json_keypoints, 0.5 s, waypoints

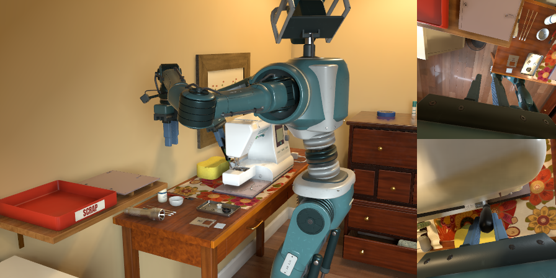R 512 -297 953, -29 -14 -95, 1 99 -15, 25. L 357 328 1098, 0 0 -100, -1 -100 0, 23. Base. Camera -393 1389 1382, 49 -85 -21, -87 -50 -2
{"right": {"points": [546.0, -279.6, 1066.5, 511.5, -318.9, 956.2, 512.0, -274.2, 949.4]}, "left": {"points": [356.5, 328.3, 1218.1, 356.6, 306.8, 1098.1, 356.9, 350.1, 1098.1]}, "base": [0.0, 0.0, 0.000]}

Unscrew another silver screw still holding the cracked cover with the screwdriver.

{"right": {"points": [547.1, -278.1, 1065.8, 503.4, -300.0, 955.7, 520.8, -292.0, 949.1]}, "left": {"points": [356.3, 328.1, 1218.0, 356.5, 306.6, 1098.0, 356.8, 349.9, 1098.0]}}
